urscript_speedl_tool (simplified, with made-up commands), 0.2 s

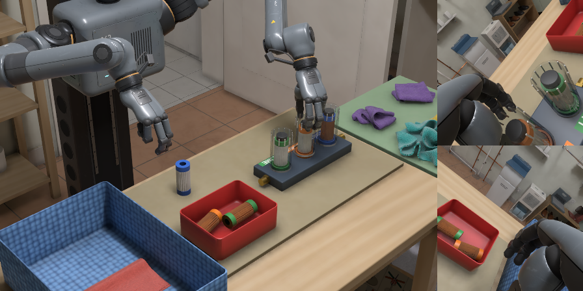R -157 912 1441, 0 100 0, 65 0 -76, 48, tips 17 14 123, 26 79 125, 6 79 125, -13 40 67. L 230 1005 1695, 0 100 1, -33 -1 94, 50, tips 18 -13 124, 27 -80 125, 6 -79 125, -14 -43 56. Base. Camera 1990, 0 54 84, 100 1 0

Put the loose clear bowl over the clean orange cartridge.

right: speedl(in_tool([0.000, 0.000, 0.000, 0.00, 0.00, 0.00]), a=5)
right: rq_move(128)
right: set_thumb([0.000, 0.000, 0.000])
right: set_index([0.000, 0.000, 0.000])
right: set_middle([0.000, 0.000, 0.000])
right: set_ring([0.000, 0.000, 0.000])
left: speedl(in_tool([-0.004, -0.002, 0.005, 0.00, -0.02, 1.25]), a=5)
left: rq_move(163)
left: set_thumb([0.000, 0.000, 0.000])
left: set_index([0.000, 0.000, 0.000])
left: set_middle([0.000, 0.000, 0.000])
left: set_ring([0.000, 0.000, 0.000])
set_base([0.000, 0.000, 0.00])
